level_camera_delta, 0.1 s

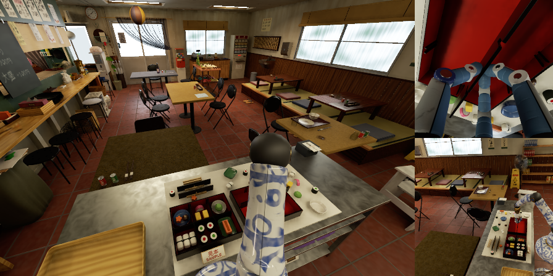R 300 691 520, 10 99 -3, -30 6 95, 2, tips 0 -11 147, 5 5 146, -7 5 145. Base. Camera 1598, 0 55 84, 100 0 0

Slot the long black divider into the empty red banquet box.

R496504499500500500498t500513493i488491492m509493494 B500500500
